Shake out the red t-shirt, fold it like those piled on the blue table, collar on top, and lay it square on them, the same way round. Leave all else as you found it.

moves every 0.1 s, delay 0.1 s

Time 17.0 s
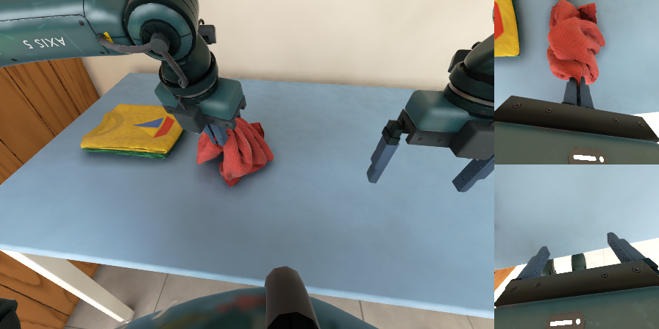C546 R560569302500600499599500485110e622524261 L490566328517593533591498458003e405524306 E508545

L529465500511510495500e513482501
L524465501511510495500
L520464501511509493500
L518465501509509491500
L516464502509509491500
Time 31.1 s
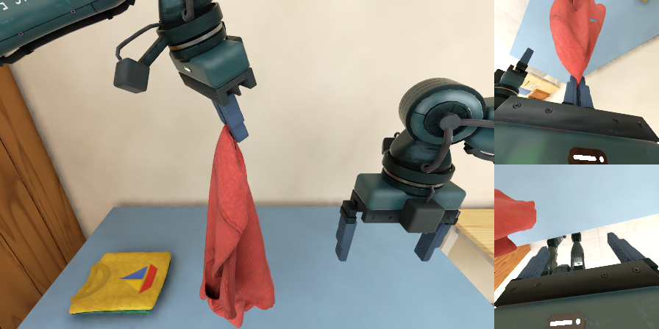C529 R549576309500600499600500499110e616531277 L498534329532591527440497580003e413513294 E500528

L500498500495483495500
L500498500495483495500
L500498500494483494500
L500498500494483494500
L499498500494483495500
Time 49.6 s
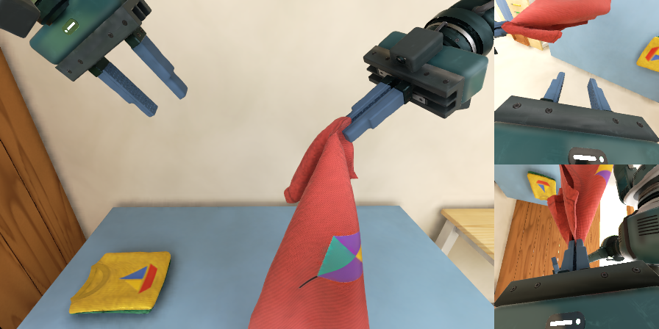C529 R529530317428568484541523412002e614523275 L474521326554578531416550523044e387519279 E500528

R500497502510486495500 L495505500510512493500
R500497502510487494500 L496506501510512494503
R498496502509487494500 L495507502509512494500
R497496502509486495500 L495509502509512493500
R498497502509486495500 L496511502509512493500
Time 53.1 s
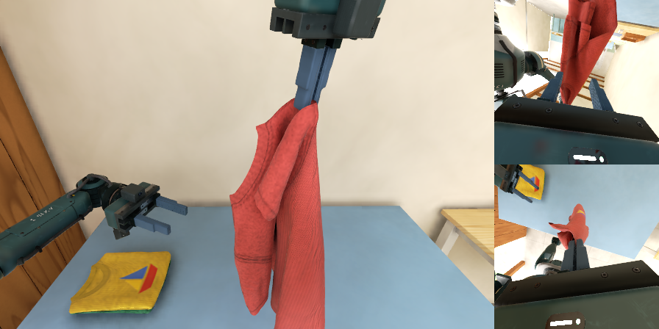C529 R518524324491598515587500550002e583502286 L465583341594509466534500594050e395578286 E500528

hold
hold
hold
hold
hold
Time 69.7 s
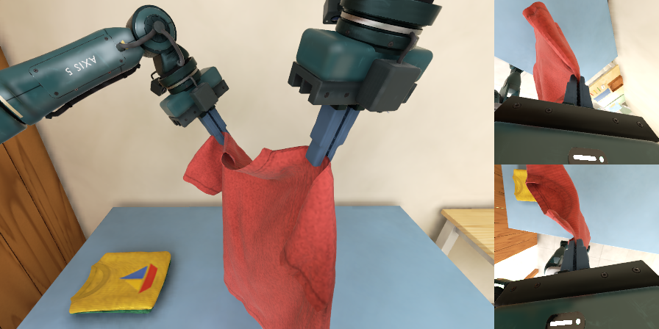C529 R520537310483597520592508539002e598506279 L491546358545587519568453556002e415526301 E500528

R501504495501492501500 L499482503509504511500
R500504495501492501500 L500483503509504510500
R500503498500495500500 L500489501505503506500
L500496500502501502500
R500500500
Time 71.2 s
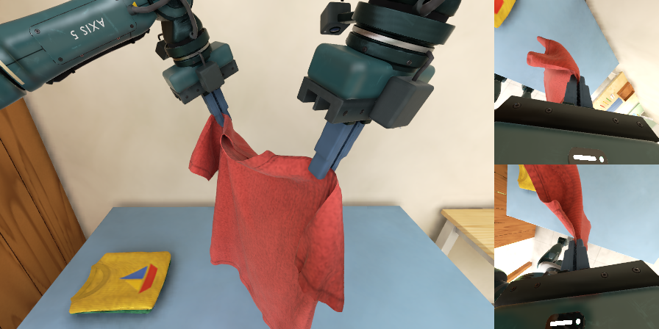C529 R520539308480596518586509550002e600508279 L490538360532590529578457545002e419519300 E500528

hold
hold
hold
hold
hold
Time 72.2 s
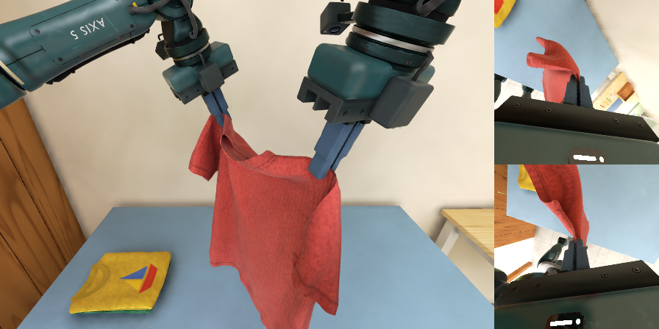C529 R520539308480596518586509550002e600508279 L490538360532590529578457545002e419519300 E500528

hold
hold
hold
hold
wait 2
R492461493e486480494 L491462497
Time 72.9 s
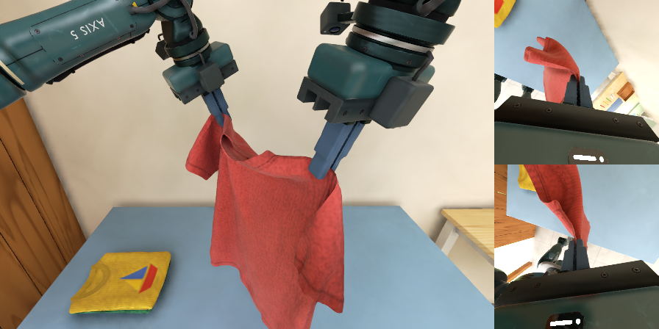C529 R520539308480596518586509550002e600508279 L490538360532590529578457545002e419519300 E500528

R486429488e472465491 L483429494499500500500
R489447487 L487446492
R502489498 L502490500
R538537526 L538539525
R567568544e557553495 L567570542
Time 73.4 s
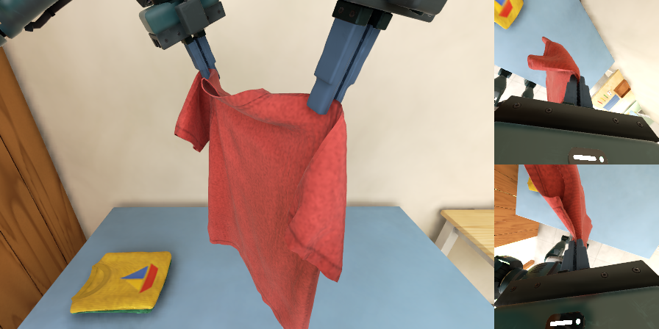C529 R520521306480596519586508550002e600504278 L488521360532590529578457545002e429513300 E500528

R553552531e540539492 L554554531
R512511504e508508497 L514512506
R458459474e471469505 L458459476
R428429458e444445507 L428430460
R447450468e456460502 L447449469
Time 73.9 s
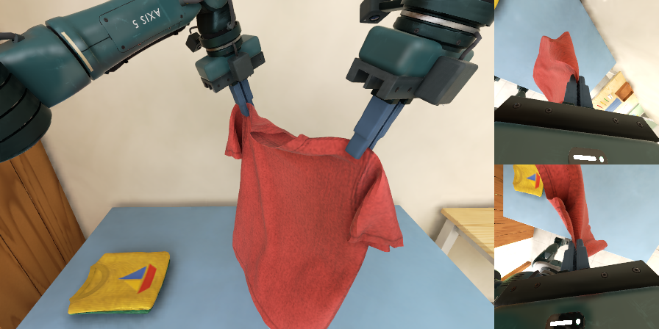C529 R525527310480596518586509550002e596501277 L494527363532590530578457545002e426512298 E500528

R489490492 L490489492
R542537525 L543538524
R570567543e557554495 L571569542
R551551530e540539492 L551553530
R510511505 L510512505
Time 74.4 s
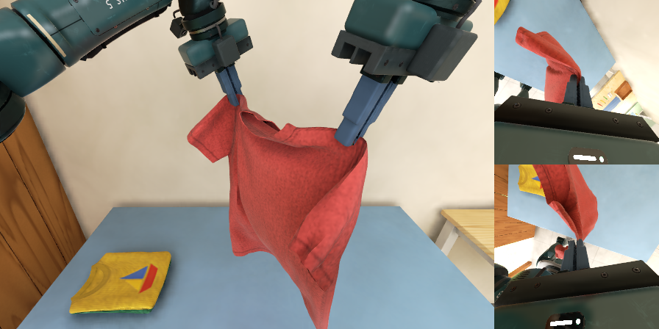C529 R534537315479596517586510550002e608513274 L503537368531591527579459546002e439518302 E500528

R458460475 L459460476
R429430458e444446506 L430430460
R448449468 L448449470
R489489491 L489489492
R541537525 L542538524
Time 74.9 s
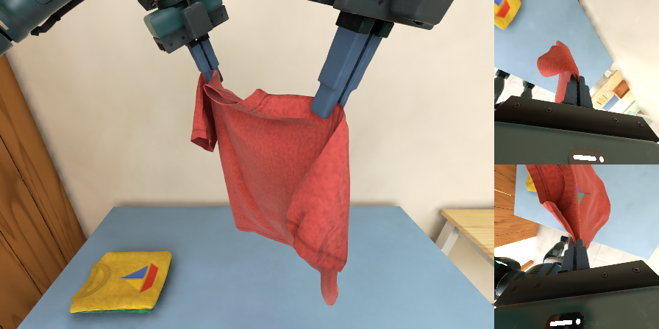C529 R517519305481596519586507550002e595499278 L486518358533590530578456545002e426511298 E500528

R570567544e557553495 L571569542
R551551531e540538492 L552553531
R515517507 L515518508
R488499491 L488499493
R480497488 L481499490
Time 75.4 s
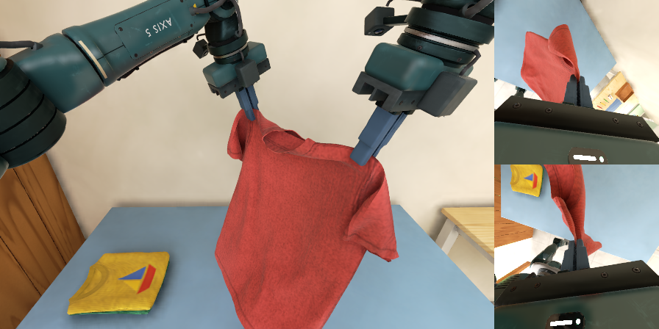C529 R535539315479596518586509550002e608514275 L504538369532590529579458545002e437519303 E500528

R485500493 L486501493
R491500495 L491501495
R495499496 L495500496
hold
hold
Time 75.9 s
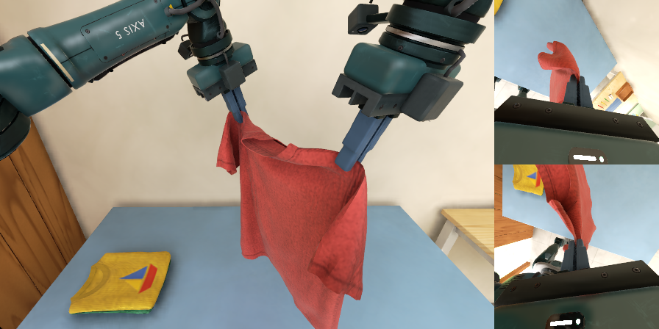C529 R530539312480596518586508550002e606512277 L499538365532590529578458545002e430519302 E500528

hold
L500500500
hold
R499500499 L499499500
L500499500
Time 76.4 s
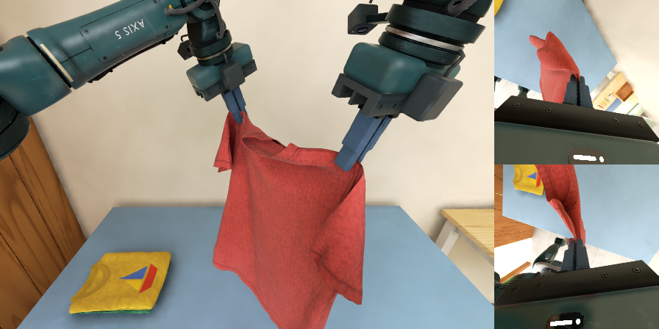C529 R530539312480596518586509550002e606512277 L498539365532590529578458545002e430519302 E500528

hold
hold
hold
hold
hold
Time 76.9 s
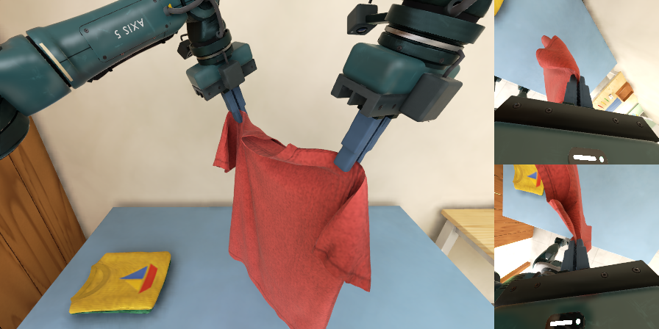C529 R529539312480596518586509550002e606512277 L498538365532590529578458545002e430519302 E500528

hold
hold
hold
hold
hold
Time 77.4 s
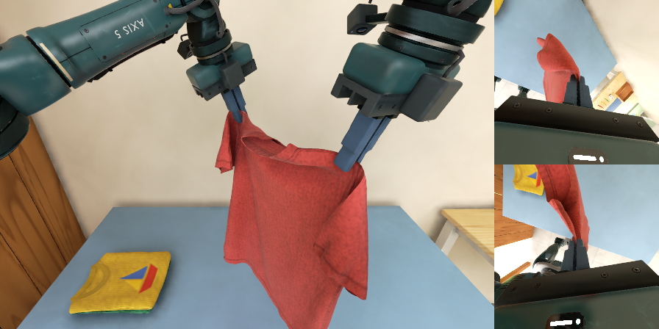C529 R529539312480596518586509550002e606512277 L498538365532590529578458545002e430519302 E500528

hold
hold
hold
hold
hold
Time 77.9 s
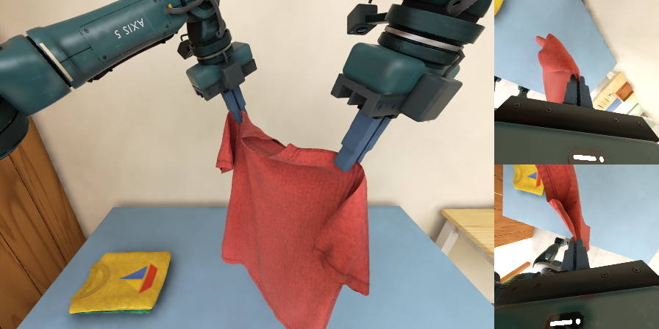C529 R529539312480596518586509550002e606512277 L498538365532590529578458545002e430519302 E500528

hold
hold
hold
hold
hold
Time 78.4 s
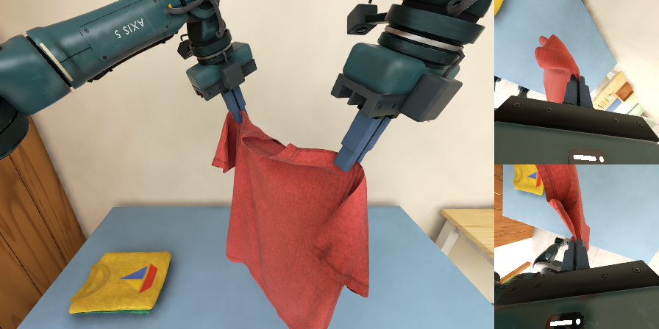C529 R529539312480596518586509550002e606512277 L498538365532590529578458545002e430519302 E500528

hold
hold
hold
hold
hold
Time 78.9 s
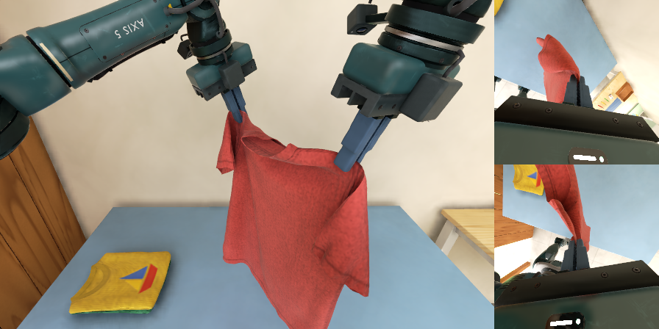C529 R529539312480596518586509550002e606512277 L498538365532590529578458545002e430519302 E500528

hold
hold
hold
hold
hold
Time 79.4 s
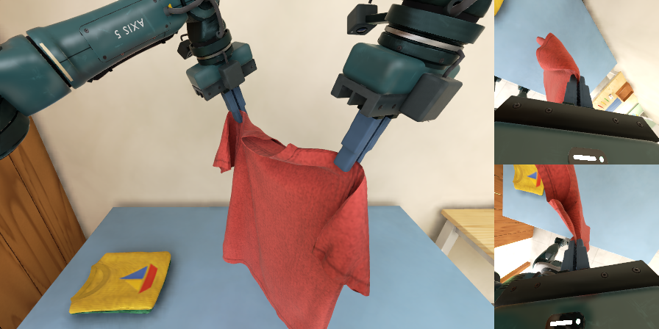C529 R529539312480596518586509550002e606512277 L498538365532590529578458545002e430519302 E500528

hold
hold
hold
hold
hold
R488500498499502502500 L493500500500503502500
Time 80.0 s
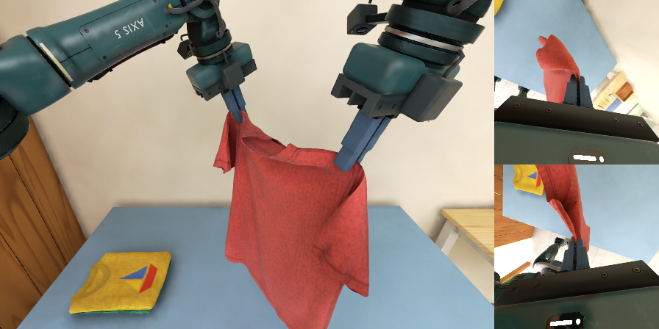C529 R529539312480596518586509550002e606512277 L498538365532590529578458545002e430519302 E500528

R476501497498505503500 L486501501500505503500
R471501497498506503500 L483501502500506503500
R470501497498506504500e483490507 L483501502500506503500
R472501497497505504500e483491507 L485501501499506503500
R473500497497505504500e483493508 L485501501499506503500
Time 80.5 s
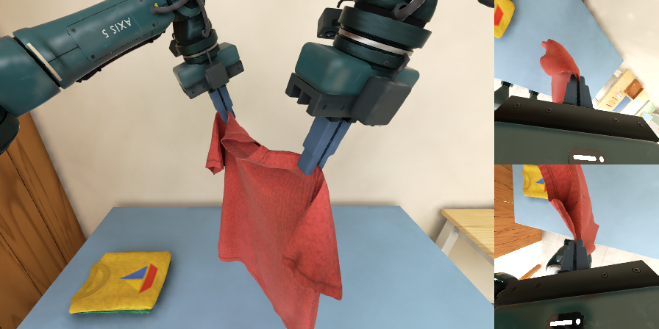C529 R515539310476596516590516540002e597507281 L490539366530592525585462537002e427519302 E500528

R472501497498506504500e483493508 L484501501500506503500
R471501497498506504500e482493507 L484501501500506504500
R471501497498505504500e482494507 L484501501500506504500
R472501497498505504500e482495506 L485501502500506503500
R473501497497506504500e482495506 L485501502499506503500
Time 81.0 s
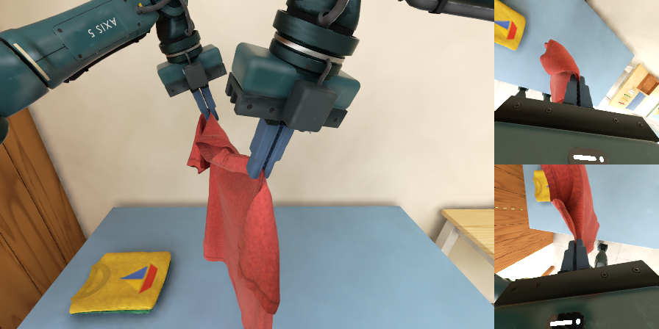C529 R500540309471595515592523531002e589504285 L482539367527594522590467527002e425520301 E500528

R472501497497506504500e481495505 L484501501499506503500
R472501497498506504500 L484501501500506504500
R472500497498506504500 L484501502500506504500
R472500497498505504500 L484500502500505503500
R472501497498505504500 L485501501500505503500
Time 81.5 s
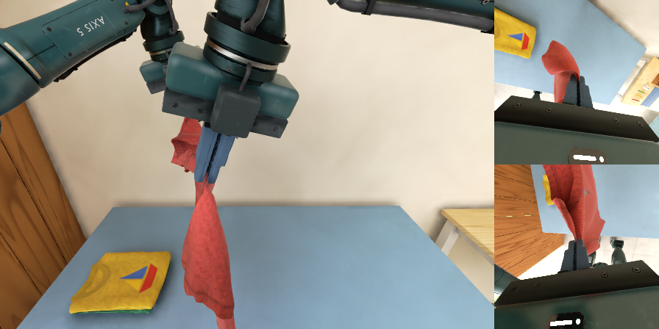C529 R485540307466593514593531519002e577501288 L474540368523595519595473517002e423520301 E500528

R472501497498506504500 L485501501499506503500
R472501497497506505500 L485501501499506503500
R472501497497506505500e480495501 L485501501500506503500
R472501497498506504500 L484501501500506503500
R472501497498505504500 L484501501500506503500
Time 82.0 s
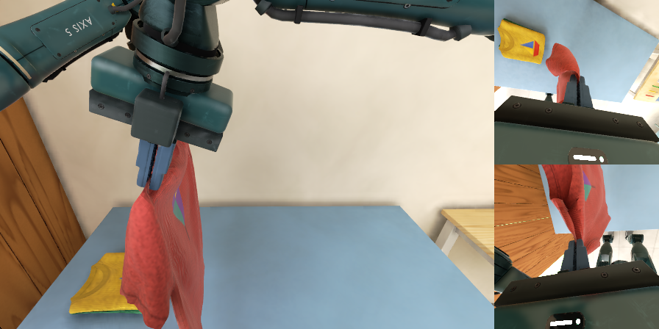C529 R467541306461591514592539505002e563499290 L464541369520597516598479505002e421520300 E500528

R474501497498505504500 L485501502500506503500
R484500499 L492500501
L498500500500501501500
R501500500 L500500500500500501500
hold
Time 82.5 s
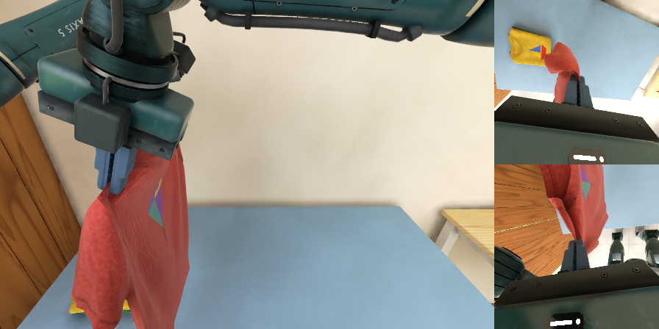C529 R460541305458590514591542501002e557499290 L460541370518597515598482500002e420520300 E500528

hold
hold
hold
hold
hold
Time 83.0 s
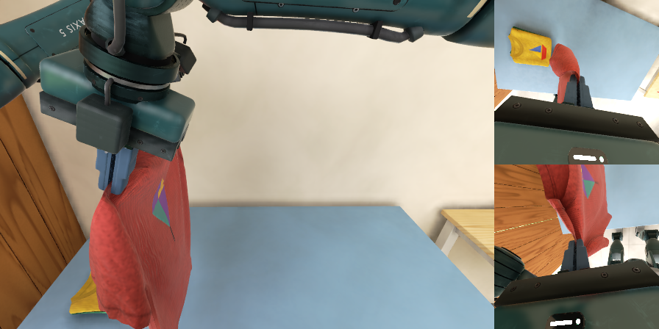C529 R460541305458590514591542501002e558499290 L460541370517597515598483500002e420520300 E500528

hold
R500500500499501500500
hold
R500500500500500500500
hold
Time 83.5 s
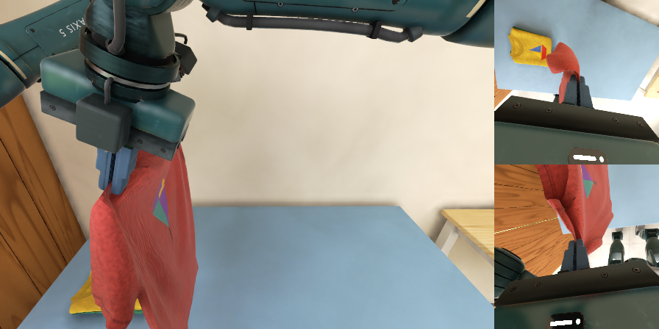C529 R460541305458590514591542500002e557499290 L460541370517597515598483500002e420520300 E500528

hold
hold
hold
hold
hold
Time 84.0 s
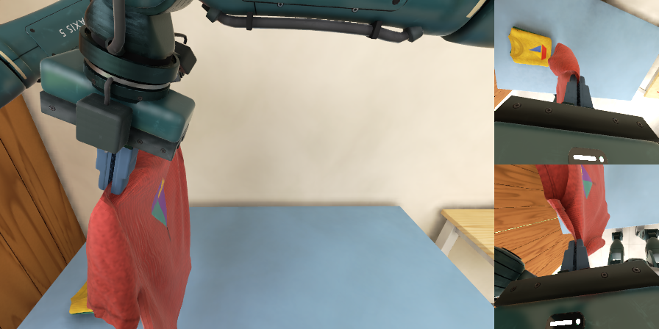C529 R460541305458590514591542500002e558499290 L460541370517597514598483500002e420520300 E500528

hold
hold
hold
hold
hold
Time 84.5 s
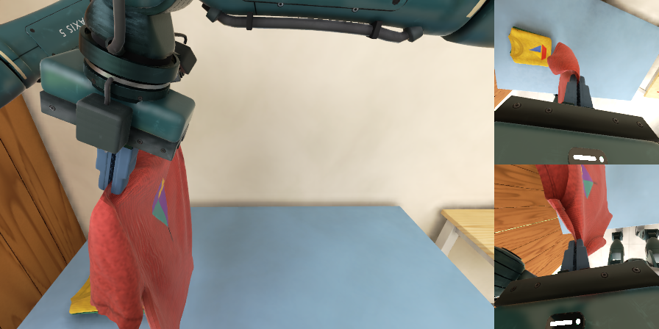C529 R460541305458590514591542500002e558499290 L460541370517597515598483500002e420520300 E500528

hold
hold
hold
hold
hold
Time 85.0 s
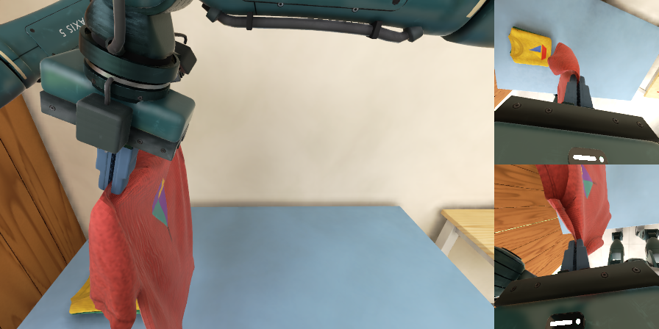C529 R460541305458590514591542500002e558499290 L460541370517597515598483500002e420520300 E500528

hold
hold
hold
hold
hold
hold
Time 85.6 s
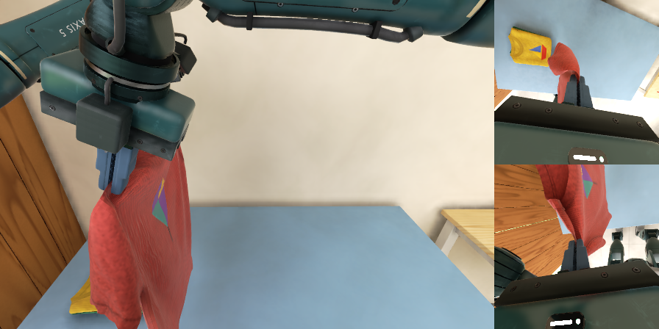C529 R460541305458590514591542500002e558499290 L460541370517597515598483500002e420520300 E500528

hold
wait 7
R505504499500500499500 L505504501500500499500
R510508499501500498500 L510508501
R513510499501501498500 L513510501500500499500
R513511499500501498500 L514510501500500498500
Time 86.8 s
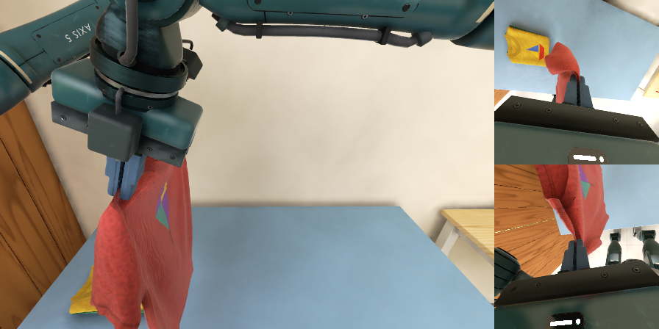C529 R463544305460590515591541500002e559499290 L463543370518597514598482500002e421521301 E500528

R513512499500500498500 L514512501
R514513499500500497500 L514513501500501498500
R517514500501501497500 L516514501501500498500
R518516500e514500497 L518515501501500498500
R519517500501500498500 L519518501501500498500
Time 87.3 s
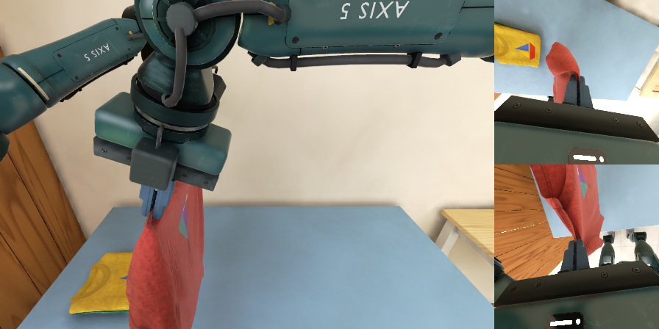C529 R471551304464592516593536500002e565500290 L471551370522597515598478500002e422525302 E500528

R521519500501500497500 L520519500501500497500
R521521500501501497500 L521521500501500497500
R522522500 L522522501502500497500
R524523501501500498500 L524523501
R525524501501500497500 L525524501501500498500
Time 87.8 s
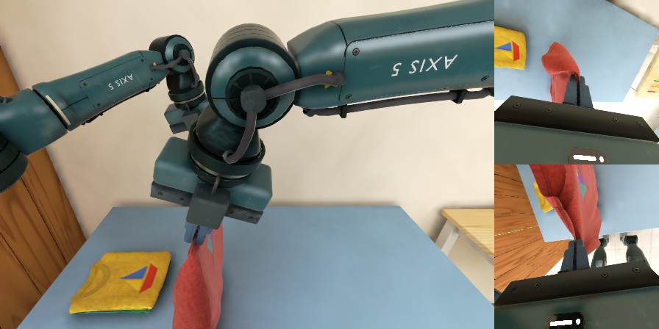C529 R485564304468593518595533500002e576503290 L485563370527595517596473500002e424532305 E500528

R526525500501501497500 L525525501501500497500
R525525500501501497500 L525526500501500497500
R525525500e517506497 L525525500501499497500
R526526500501500498500 L525525501501499497500
R525525500501500497500 L525525501502500497500
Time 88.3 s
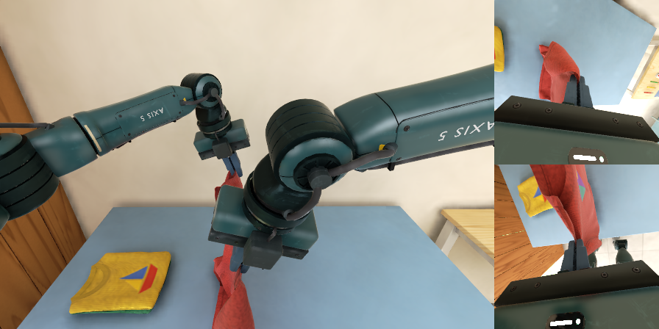C529 R497576304472594520596529500002e584506289 L497576370531593518595469500002e428538307 E500528

R524525501501500497500 L524525500
R523524501501501497500 L523524500501500498500
R523523500501501497500 L522522501501500497500
R522521500 L521521501501500497500
R520519500501500498500 L520520500501499497500
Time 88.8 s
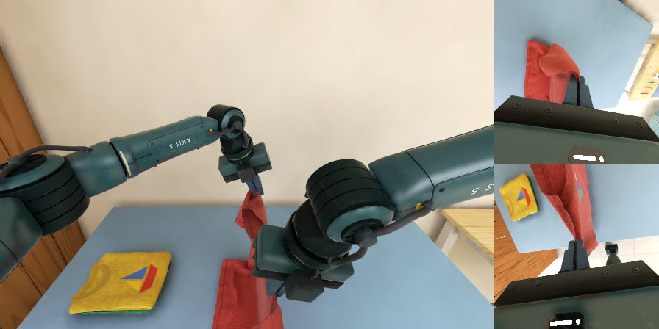C529 R511591304477595522597524500002e595513288 L511591371536591520593464500002e436547309 E500528

R518518500501500497500e508505497 L518518500501499497500
R516517500501501497500 L516517500501500498500
R514514501501501498500 L514514501501500498500
R514513500501500498500 L514513500
R513512500501500498500 L512512500500500498500
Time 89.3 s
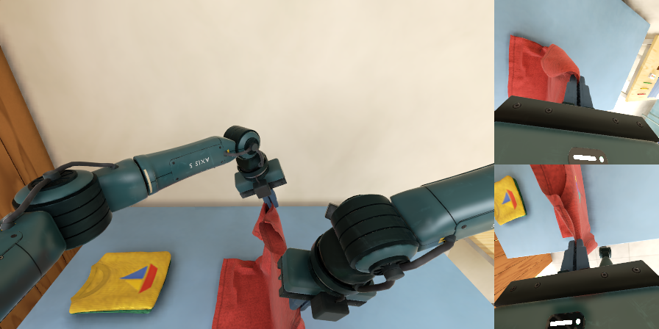C529 R520600304481595524598520500002e599517286 L520599371539590521592460500002e442552309 E500528

R511511500 L511511500
R510511500500500498500 L510511500501500498500
R509509500501500498500 L509509500
R506505500 L505505500500500499500
hold
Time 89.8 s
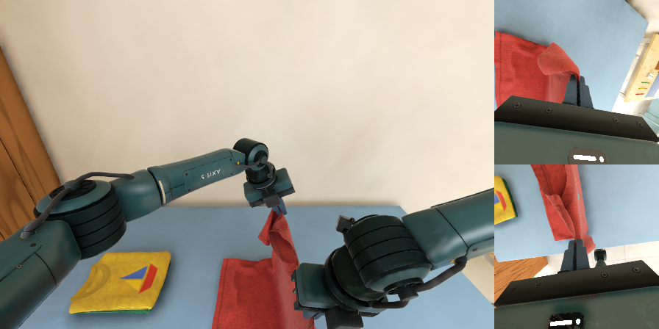C529 R525605304483595526598517500002e602520285 L525604371542588521591458500002e446555308 E500528

L500500500
hold
hold
hold
hold
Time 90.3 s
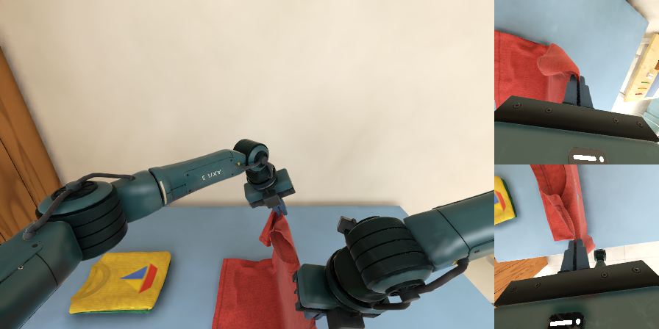C529 R525605304483595526598517500002e602520285 L525604371542588521590457500002e446555308 E500528

L501500501
hold
L500500500
hold
hold
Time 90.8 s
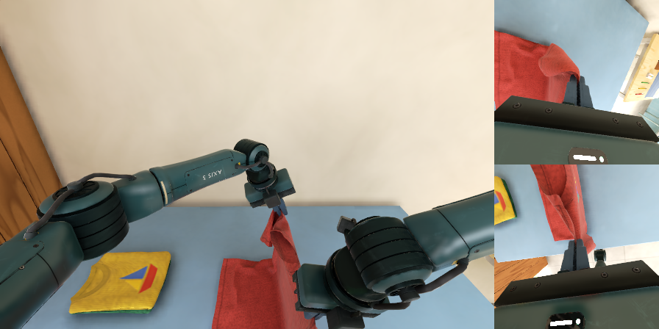C529 R525605304483595526598517500002e602520285 L525604371542588521590457500002e446555308 E500528

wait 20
R499500500
R498500500 L499500500 B500499500
R498500500 L497500500 B500497500
R497500500 L496500500 B500496500
R496500499 L496500499 B500496500
R495500499 L495500499 B500496500
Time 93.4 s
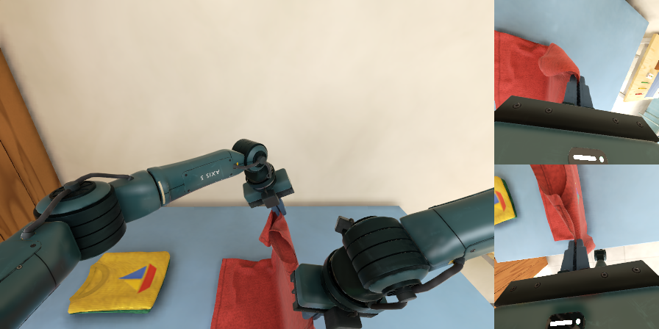C529 R524605304483595526598517500002e601520287 L524604371542588521590457500002e444555308 E500528

R495500499 L494500500 B500495500
R494500500 L494500500 B501494500
R493500500 L494500499 B501493500
R492500499 L493500500e492496500 B501492500
R492500498 L491500499 B501491500
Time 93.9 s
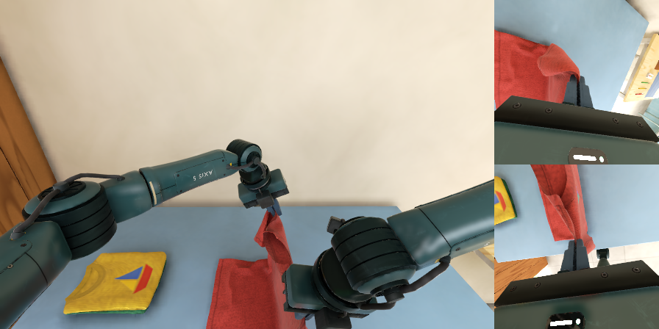C529 R521605304483595526598517500002e598520289 L521604370542588521590457500002e441555308 E500528

R491500499e489496505 L491499499 B501491500
R490500500 L491500499 B500490500
R489500499 L489500499 B501489500
R489500498 L489499499 B501489500
R489500499 L489500500 B501488500
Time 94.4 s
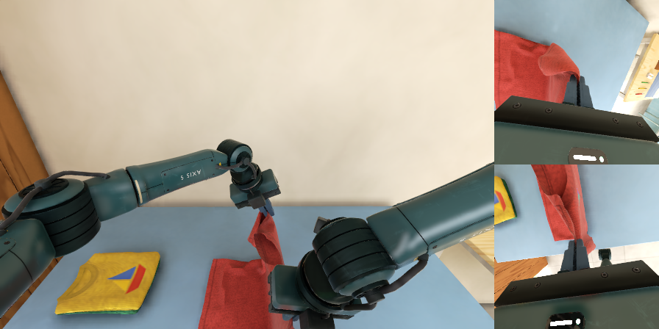C529 R516605303483595526599517500002e592518292 L516604370542588521590457500002e436554309 E500528

R488500499 L487500499 B501488501
R487500498 L487500498 B501487501
R486500499 L487500499 B501486500
R486500499 L486500499 B501486500
R486500499 L486500499 B501486500
